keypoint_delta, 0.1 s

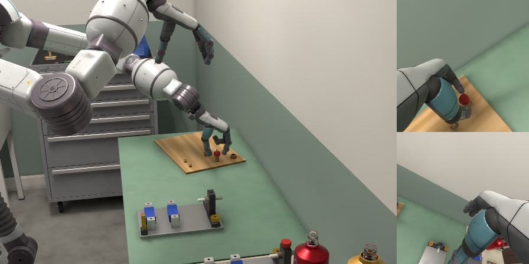R -51 369 1521, 0 100 0, 100 0 3, 119, tips 21 -14 152, 30 130 154, 6 130 155. L 60 839 1896, 0 100 1, -98 0 -19, 22, tips 21 -29 153, 22 -87 155, 9 -55 93. Camera 892, -1 37 93, 100 2 0

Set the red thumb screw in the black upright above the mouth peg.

R500500500 L500500500504501501496501499t500496500i501504500m500500501
